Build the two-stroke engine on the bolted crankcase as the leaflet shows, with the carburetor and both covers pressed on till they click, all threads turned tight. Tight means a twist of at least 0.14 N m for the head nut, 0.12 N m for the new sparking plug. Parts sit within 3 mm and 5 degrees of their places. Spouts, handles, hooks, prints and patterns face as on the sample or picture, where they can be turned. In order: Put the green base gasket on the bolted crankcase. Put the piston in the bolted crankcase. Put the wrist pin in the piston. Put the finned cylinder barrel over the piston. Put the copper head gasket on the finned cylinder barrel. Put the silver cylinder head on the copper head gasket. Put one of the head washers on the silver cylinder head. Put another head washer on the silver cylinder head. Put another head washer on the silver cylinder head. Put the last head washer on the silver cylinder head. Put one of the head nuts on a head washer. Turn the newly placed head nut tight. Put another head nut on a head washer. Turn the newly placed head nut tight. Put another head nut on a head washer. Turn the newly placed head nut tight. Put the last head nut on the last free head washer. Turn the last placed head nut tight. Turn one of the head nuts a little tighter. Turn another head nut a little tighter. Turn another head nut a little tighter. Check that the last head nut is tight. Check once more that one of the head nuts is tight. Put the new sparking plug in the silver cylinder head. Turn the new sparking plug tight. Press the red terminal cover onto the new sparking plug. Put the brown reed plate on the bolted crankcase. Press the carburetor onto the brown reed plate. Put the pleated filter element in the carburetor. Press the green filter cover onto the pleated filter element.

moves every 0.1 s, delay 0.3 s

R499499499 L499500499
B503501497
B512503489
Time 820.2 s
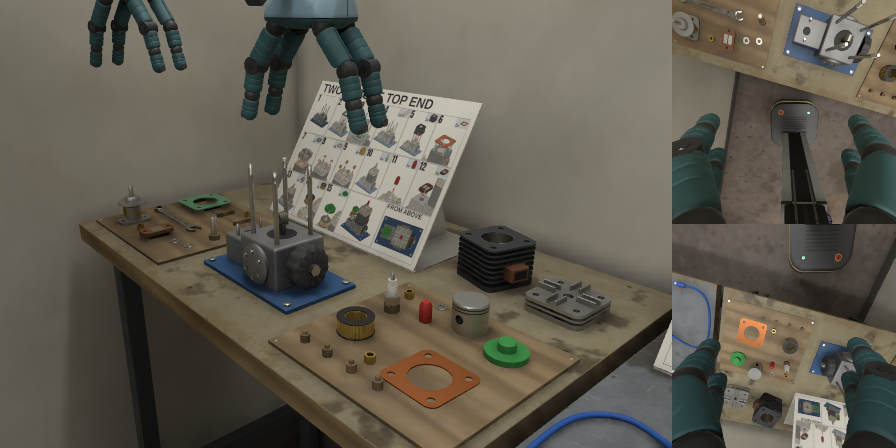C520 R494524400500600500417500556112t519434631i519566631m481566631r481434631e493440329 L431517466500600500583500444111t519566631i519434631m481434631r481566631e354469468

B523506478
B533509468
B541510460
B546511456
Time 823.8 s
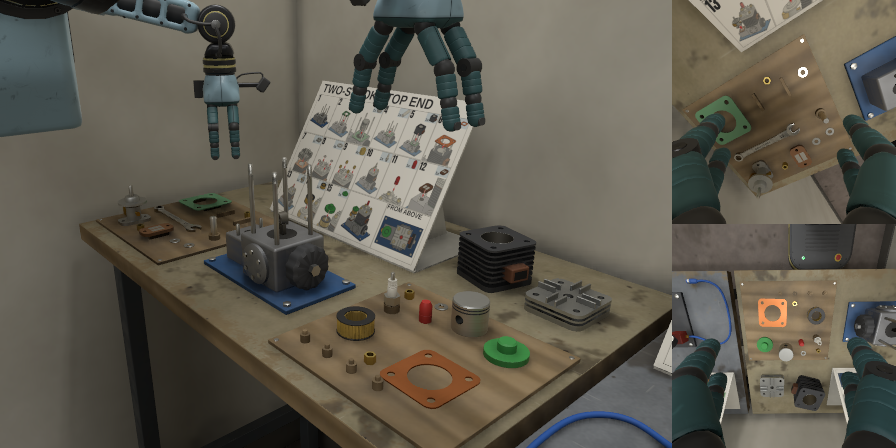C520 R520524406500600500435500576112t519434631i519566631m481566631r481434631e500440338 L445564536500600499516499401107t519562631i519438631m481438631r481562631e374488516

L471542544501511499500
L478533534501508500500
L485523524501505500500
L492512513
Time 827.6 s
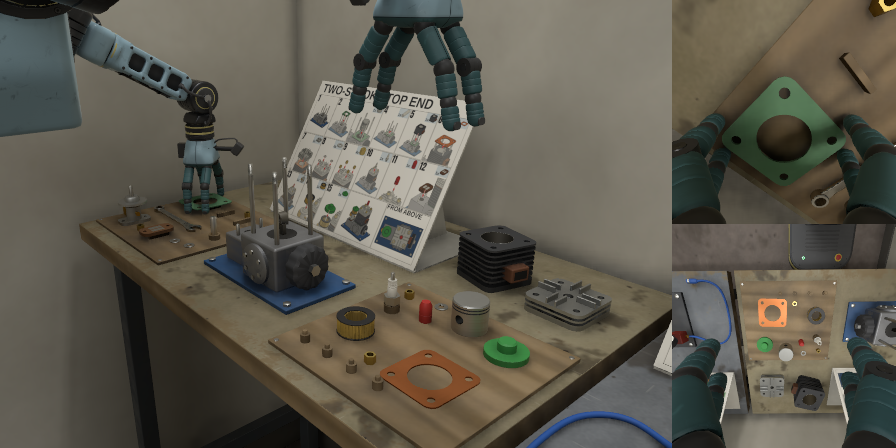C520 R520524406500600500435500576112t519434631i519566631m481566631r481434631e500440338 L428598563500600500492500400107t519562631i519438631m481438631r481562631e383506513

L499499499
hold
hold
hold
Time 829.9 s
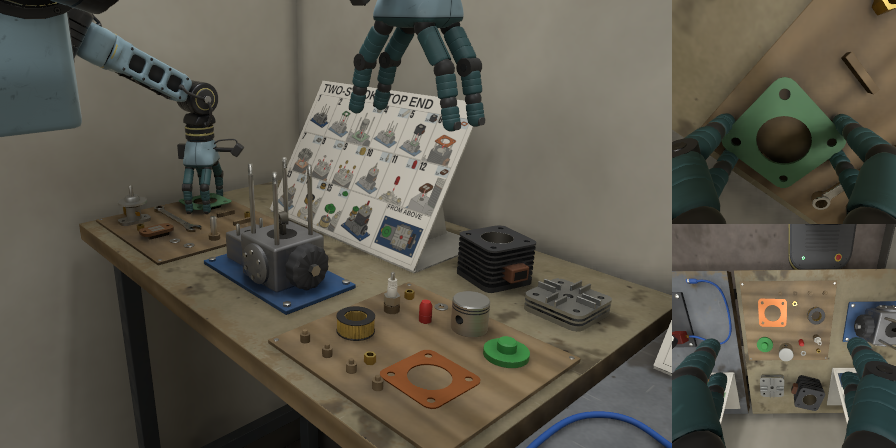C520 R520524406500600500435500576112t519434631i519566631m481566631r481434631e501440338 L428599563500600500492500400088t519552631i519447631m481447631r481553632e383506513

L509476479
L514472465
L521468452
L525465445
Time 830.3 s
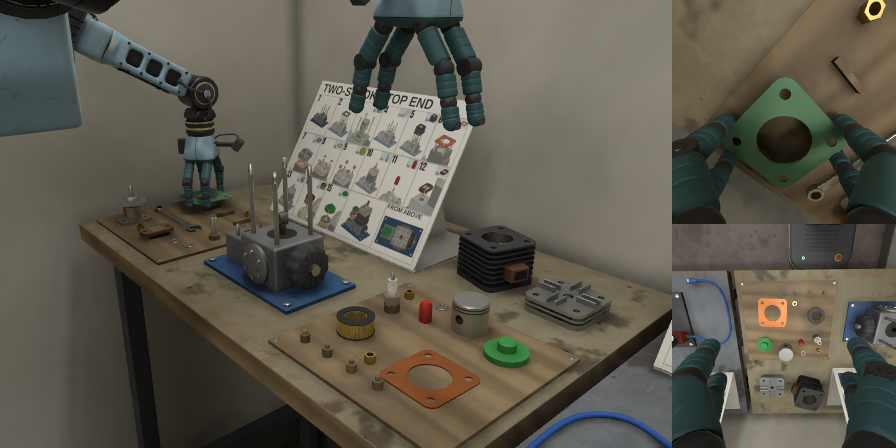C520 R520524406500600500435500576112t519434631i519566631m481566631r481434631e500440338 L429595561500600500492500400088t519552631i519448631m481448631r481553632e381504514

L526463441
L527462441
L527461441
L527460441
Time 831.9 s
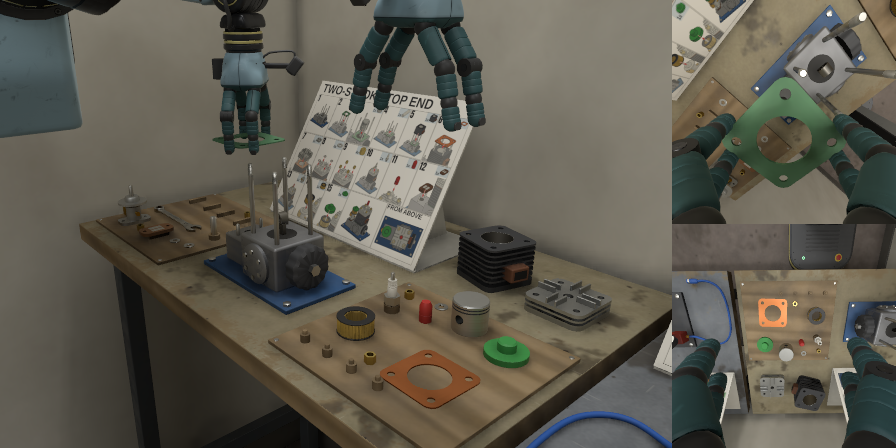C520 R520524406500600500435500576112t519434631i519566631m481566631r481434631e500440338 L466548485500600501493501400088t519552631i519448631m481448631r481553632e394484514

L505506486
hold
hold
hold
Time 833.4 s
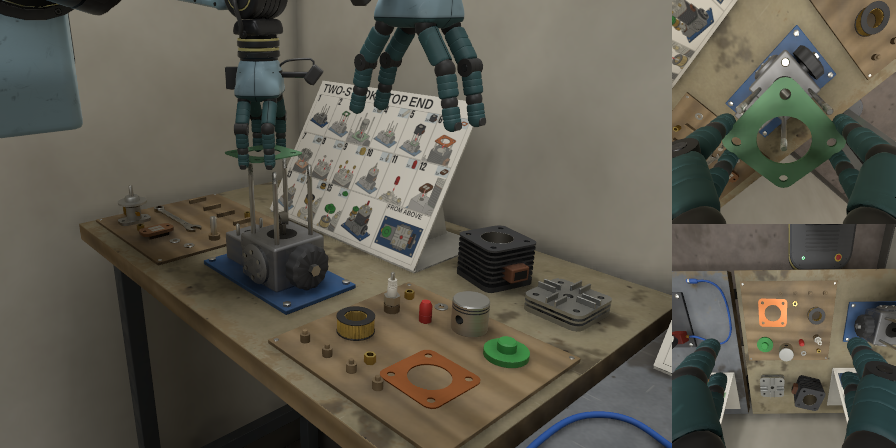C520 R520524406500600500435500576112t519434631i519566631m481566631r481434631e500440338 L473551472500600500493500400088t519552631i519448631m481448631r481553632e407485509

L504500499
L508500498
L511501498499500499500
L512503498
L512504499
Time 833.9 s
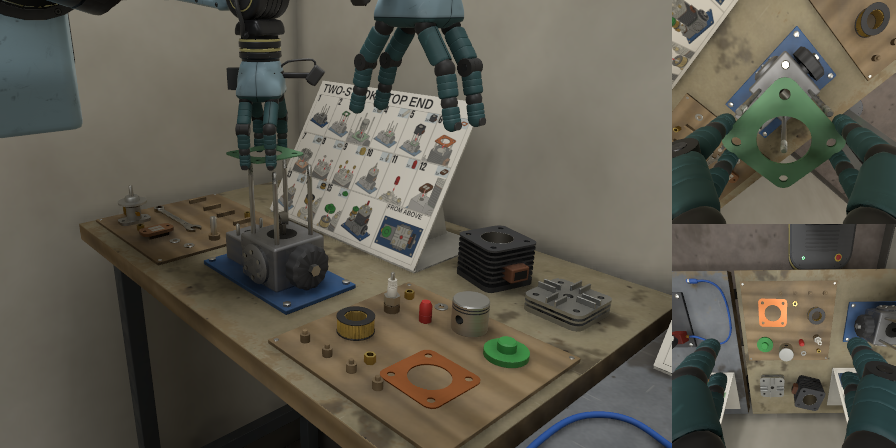C520 R520524406500600500435500576112t519434631i519566631m481566631r481434631e500440338 L474551472500600500493500400088t519552631i519448631m481448631r481553632e407485509

L508505499
L504504499
L500503500
hold
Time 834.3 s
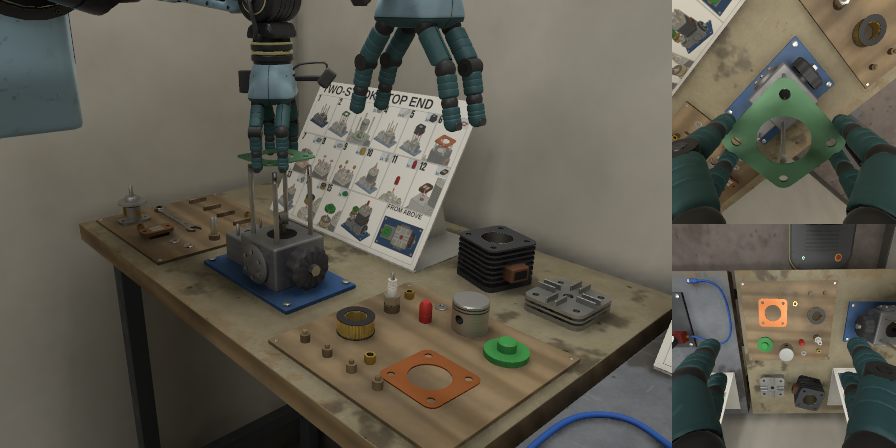C520 R520524406500600500435500576112t519434631i519566631m481566631r481434631e500440338 L478552471501600499493500400088t519552631i519448631m481448631r481553632e410486508

hold
hold
hold
L499501500
L499502500
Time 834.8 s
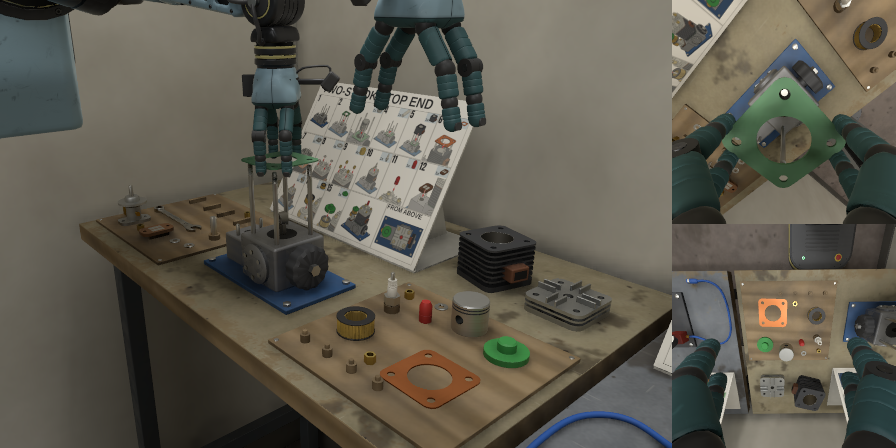C520 R520524406500600500435500576112t519434631i519566631m481566631r481434631e500440338 L479553471501600500493500400088t519552631i519448631m481448631r481553632e411487507

L498503500
L498503499
L498503499
L499503500
L499504500
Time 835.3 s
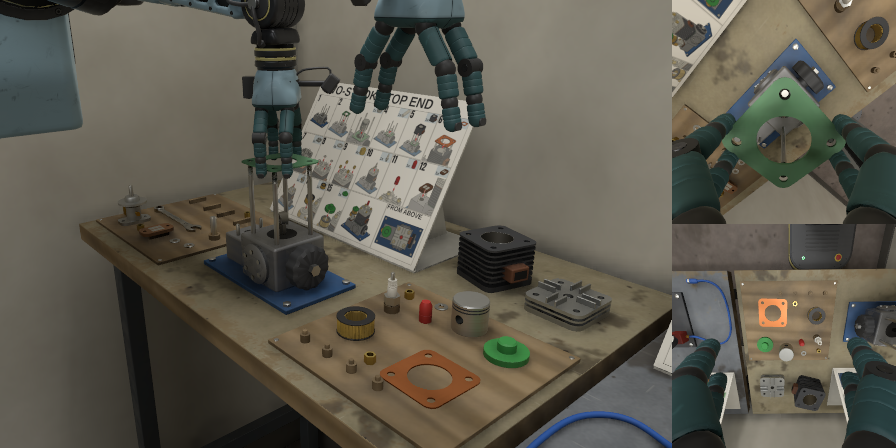C520 R520524406500600500435500576112t519434631i519566631m481566631r481434631e500440338 L479554471501600500493500400088t519552631i519448631m481448631r481553632e411487507

L499505500
L498505499
hold
hold
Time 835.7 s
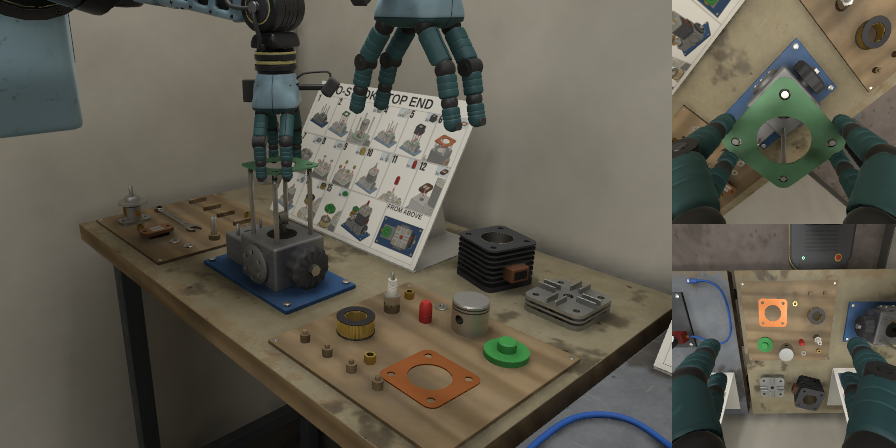C520 R520524406500600500435500576112t519434631i519566631m481566631r481434631e500440338 L479555471501600500493500400088t519552631i519448631m481448631r481553632e411488507

hold
L499502500
L499505500
L499511500
L499516500
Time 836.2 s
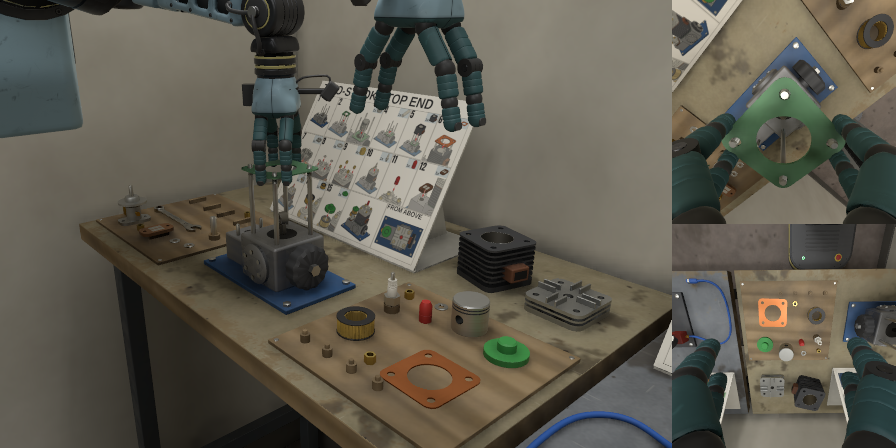C520 R520524406500600500435500576112t519434631i519566631m481566631r481434631e500440338 L479556471501600500493500400087t519552631i519448631m481448631r481552632e412488507

L499521500
L498524499
L498525500
L498525500
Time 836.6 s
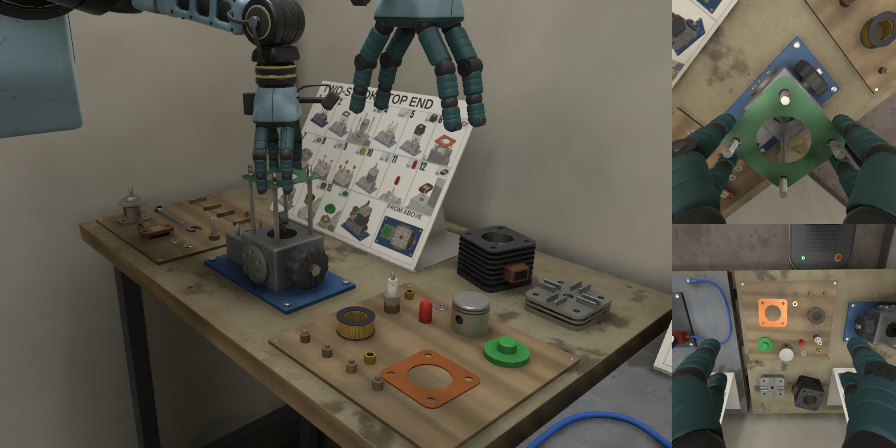C520 R520524406500600500435500576112t519434631i519566631m481566631r481434631e500440338 L479561471501600500493500400087t519552631i519448631m481448631r481553632e412490507

L499525500
L499525500
L499524499
L499521499
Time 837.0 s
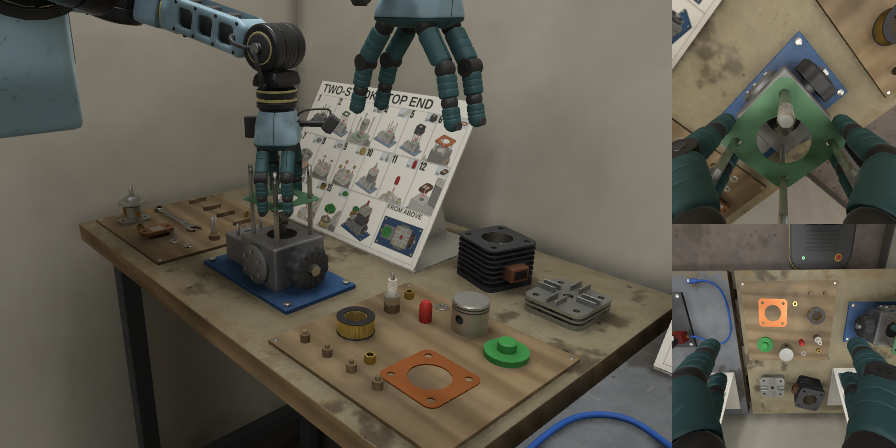C520 R520524406500600500435500576112t519434631i519566631m481566631r481434631e500440338 L479569471501600500493500400087t519552631i519448631m481448631r481553632e413494506

L498516500
L498511500
L498506500
hold
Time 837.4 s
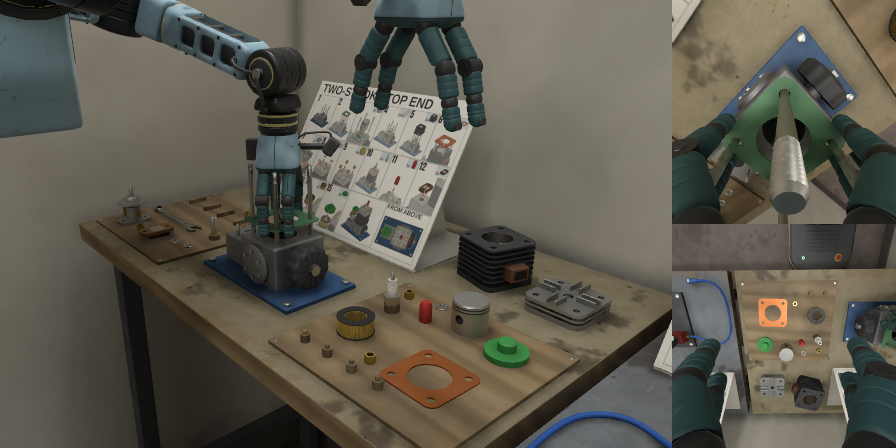C520 R520524406500600500435500576112t519434631i519566631m481566631r481434631e500440338 L479577471501600500493500400087t519552632i519448631m481448631r481553632e414498505

hold
L499500500
hold
hold
Lt500497501i501504501m501505501r501495501
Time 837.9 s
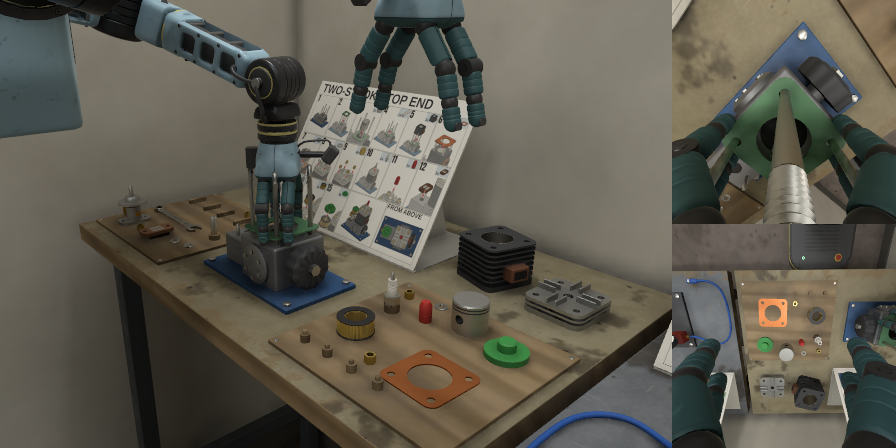C520 R520524406500600500435500576112t519434631i519566631m481566631r481434631e500440338 L479580471501600500493500400087t519552631i519448631m481448631r481553631e414499504

Lt500499500i500499500m500499500r500501500
Lt500502500i500498500m500498500r500502500
Lt500504500i500496500m500496500r500504500
Lt500506500i500495500m500495500r500505500
Lt500506500i500495500m500495500r500506500
Lt500503500i500497500m500497500r500503500
Li500499500
hold
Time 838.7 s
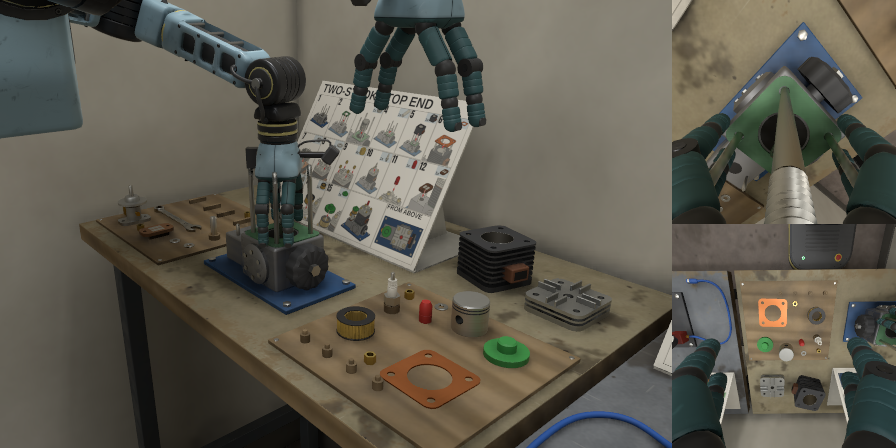C520 R520524406500600500435500576112t519434631i519566631m481566631r481434631e500440338 L479580471501600500493500400099t519558632i519442631m481442631r481558631e414499504

hold
Rt500512500i500488500m500488500r500512500 L499496500
L499493500
Rt500511500i500489500m500489500r500511500 L499487500
Rt500510499i500490499m500490499r500510499 L498481500
Rt500511500i500490500m500490500r500510500 L498476499
Rt500511500i500489500m500489500r500511500 L498474499
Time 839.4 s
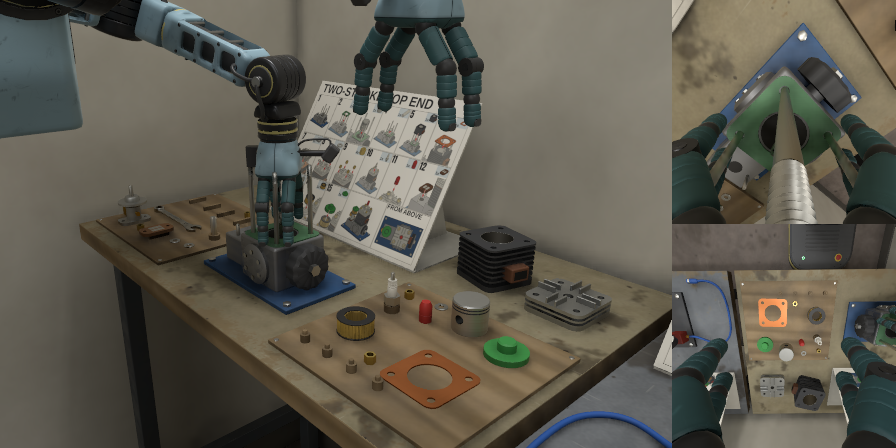C520 R520524406500600500435500576098t519443632i519558632m481558632r481442632e500440338 L479579471501600500493500400103t519560631i519440631m481440631r481560631e414499504

Rt500512500i500489500m500489500r500511500 L499472499
Rt500511500i500489500m500489500r500511500 L499471500
Rt500505500i500489500m500489500r500511500 L499471500
Rt500505500i500496500m500496500r500504500 L499471500
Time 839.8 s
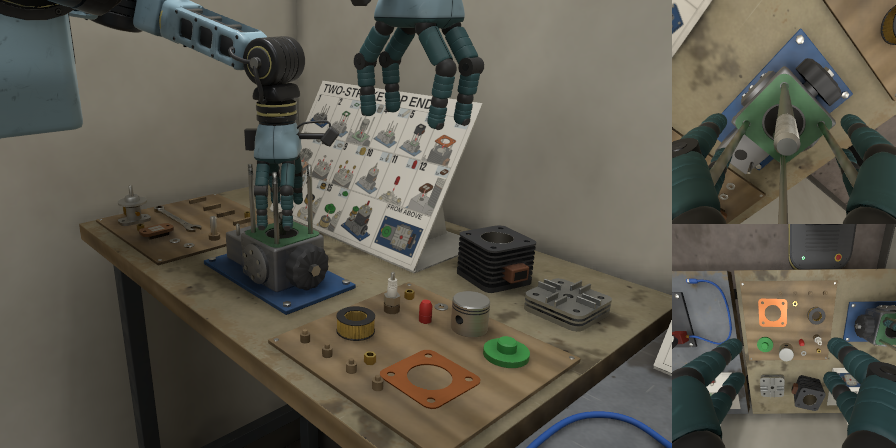C520 R520524406500600500435500576074t519456631i519546631m481546631r481454631e500440338 L479572471501600500493500400103t519560631i519440631m481440631r481560631e413496506

Rt500501500 L499471500
Rt500510498i500487497m500487497r500513497 L498471500
Rt500501500i500498500m500498500r500502500 L498471500
Rt500510498i500484497m500484497r500516497 L498471501
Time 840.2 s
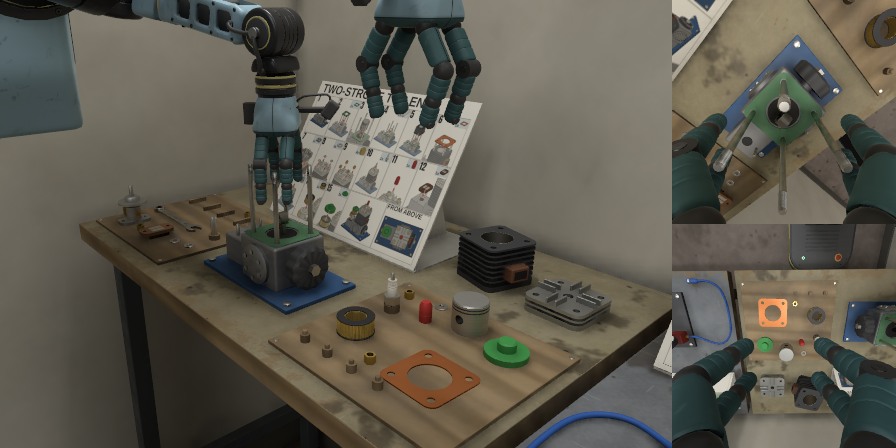C520 R520524406500600500435500576053t519466631i519535632m481535632r481465632e500440338 L479562471501600500493500400103t519560631i519440631m481440631r481560631e412491507

Rt500497501i500503501m500503501r500497501 L494474510
L488479521
Rt500494501 L479488539
Ri500504500m500504500r500496500 L471496554
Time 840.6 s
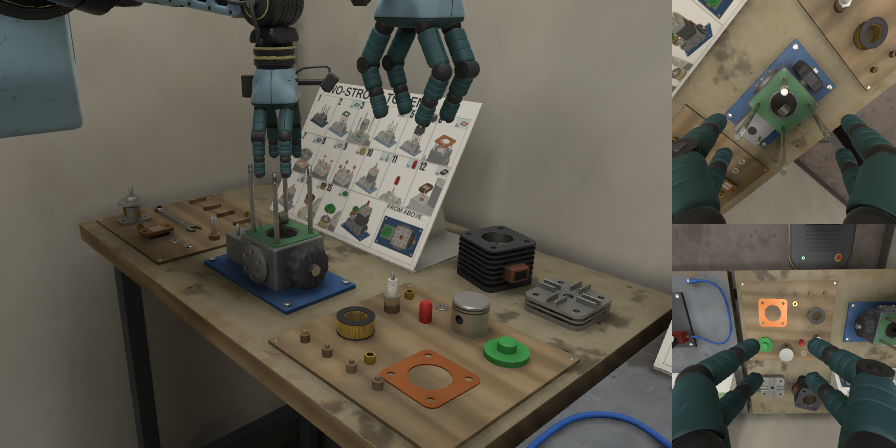C520 R520524406500600500435500576040t519472631i519528631m481528631r481472631e500440338 L479552471501600500493500400103t519560631i519440631m481440631r481560631e411487507

L465503566e452499517
L462508571e451501514
L462510573e453501510
L462512573501500501500
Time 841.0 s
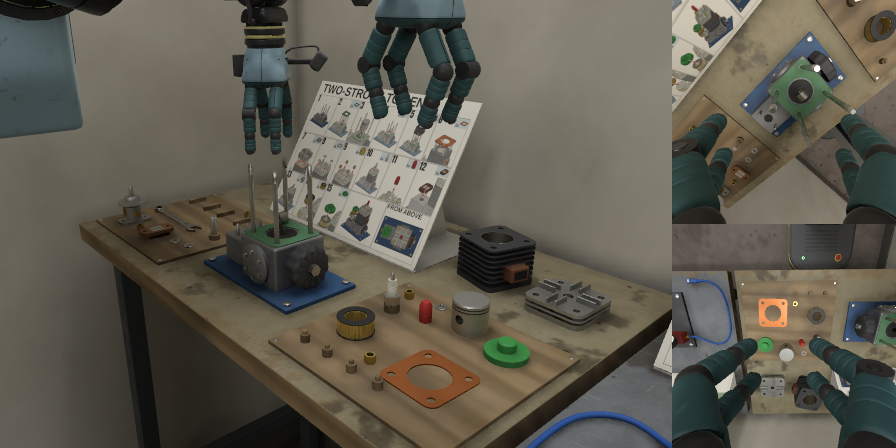C520 R520524406500600500435500576047t519468631i519531631m481531631r481469631e500440338 L473547482501600499493500400103t519560631i519440631m481440631r481560631e401485512

L462511573
L462510572
L464507568
L467505562
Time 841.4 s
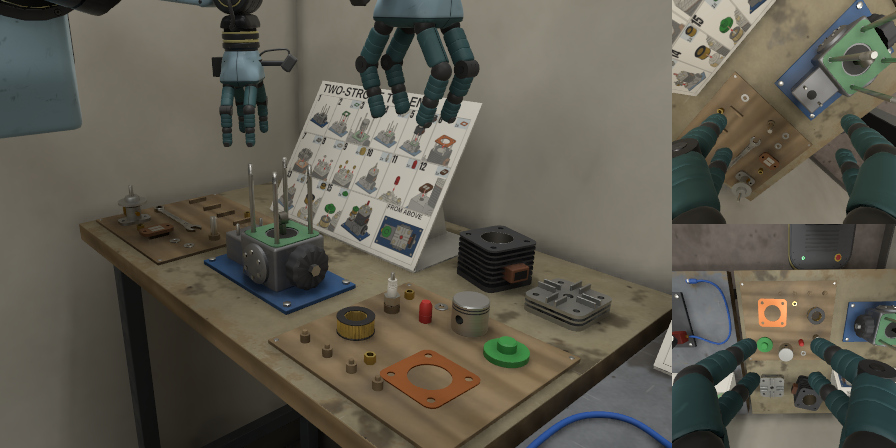C520 R520524406500600500435500576048t519468631i519532631m481532631r481468631e500440337 L460550507501600499493499400103t519560631i519440631m481440631r481560631e384485516

L474503548
L482501534
L490500518
hold
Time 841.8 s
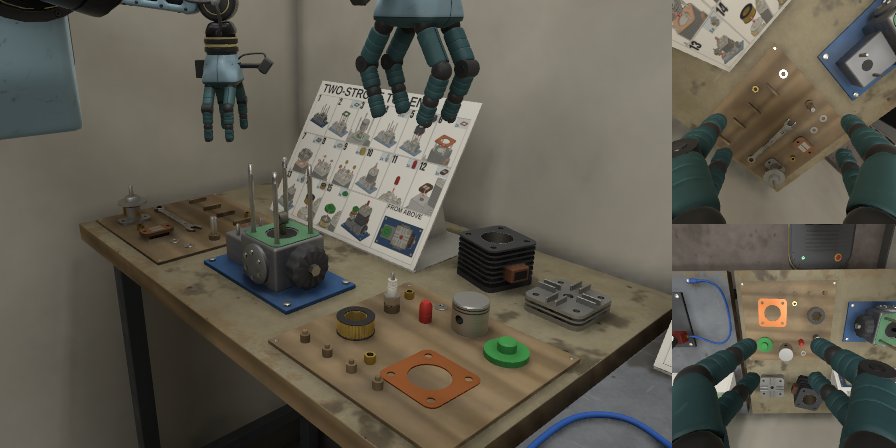C520 R520524406500600500435500576048t519468631i519532631m481532631r481468631e500440337 L448553531501600499493499400103t519560631i519440631m481440631r481560631e373487516

hold
hold
hold
hold
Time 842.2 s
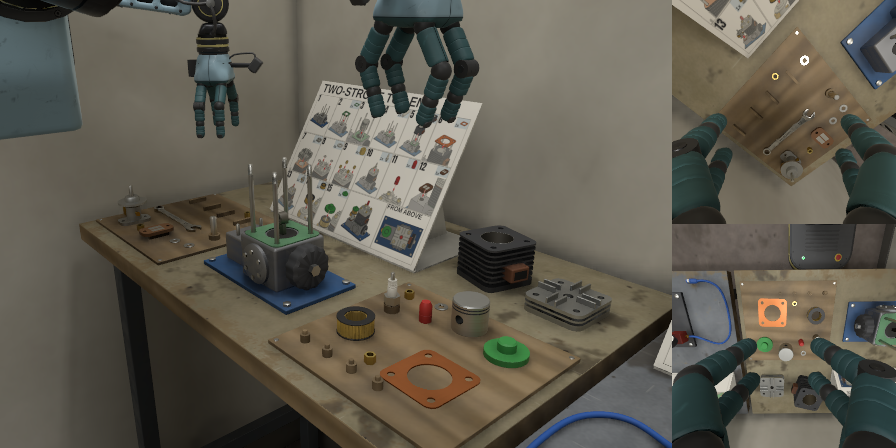C520 R520524406500600500435500576048t519468631i519532631m481532631r481468631e500440338 L443554540501600499493499400103t519560631i519440631m481440631r481560631e371487516

hold
R499499498 L501499498
hold
L500499498
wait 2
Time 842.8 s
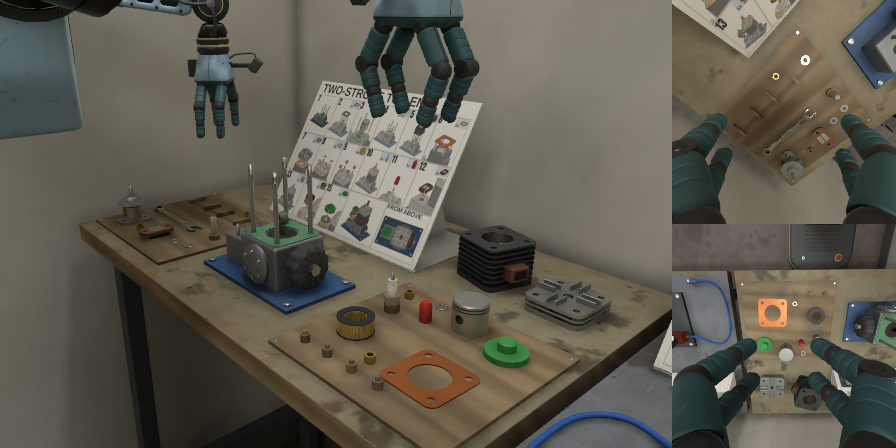C520 R520524406500600500435500576048t519468631i519532631m481532631r481468631e500440338 L443554540500600500493500400103t519560631i519440631m481440631r481560631e371487516

hold
R500499498
R506498495501502499500
R517495488503506498500
R530493478506511497500
R541493467508516497500
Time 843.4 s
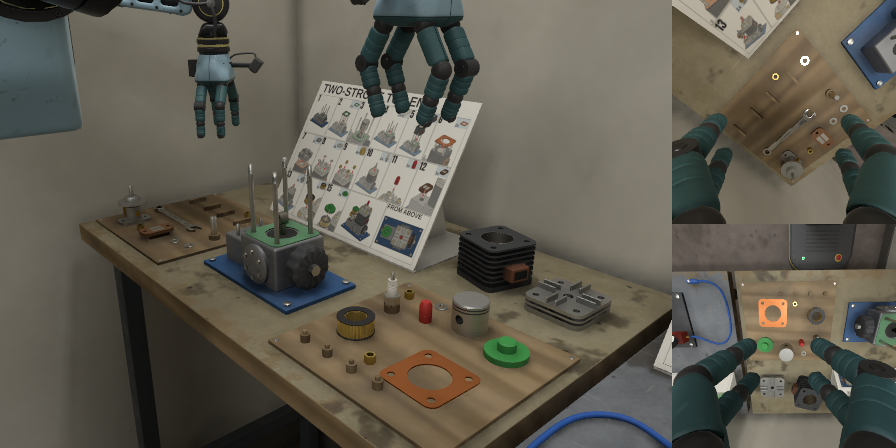C520 R520524406500600500435500576048t519468631i519532631m481532631r481468631e500440337 L443553540500600500493500400103t519560631i519440631m481440631r481560631e371487516

R548496456510520498500e497527456
R551504448511522499500e497538451
R549517445512523501500e499551452
R541534449512522504500e501562458
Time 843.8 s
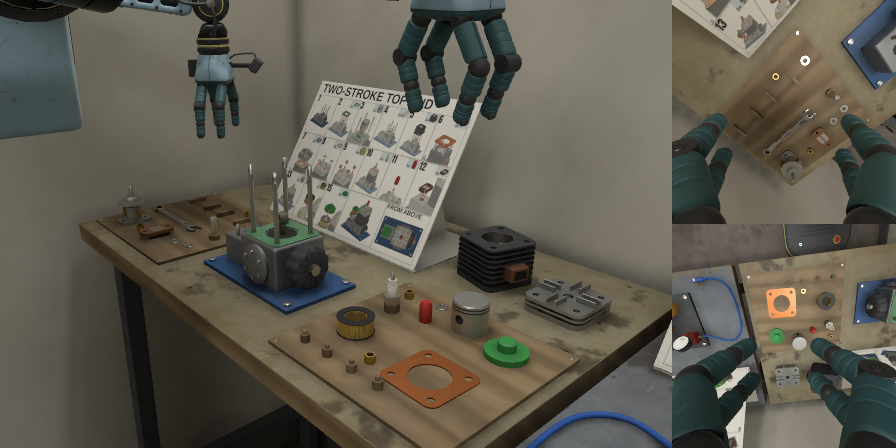C520 R531521399503600507446496584048t519468631i519532631m481532631r481468631e499443330 L443554540500600500493500400103t519560631i519440631m481440631r481560631e371487516

R530551462511518508500e506571469
R517567482509512511500e512578483
R504577506506505512500e520583500
R492580531503498511500e525585517
